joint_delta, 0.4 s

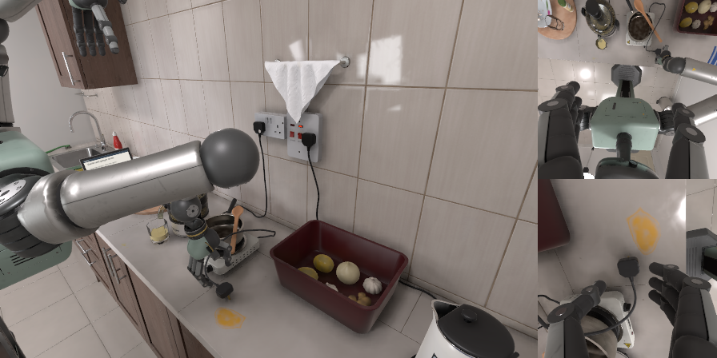R joints 111 45 -125 137 -71 -16 4, 404 -241 120, 19 -10 -98, -97 12 -21, 62, tips 0 -40 145, 23 39 146, 0 39 146, -23 39 146. L joints 169 8 -126 69 34 115 -5, 336 6 733, 0 0 -100, 0 -100 0, 126, tips 0 76 145, 23 -74 147, 0 -74 147, -23 -74 147. Torso joints 852. Camera 52 -816 698, 66 63 -41, 68 -73 -5

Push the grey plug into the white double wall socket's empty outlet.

R429485480444536444446500t500500500i500500500m500500500r500500500
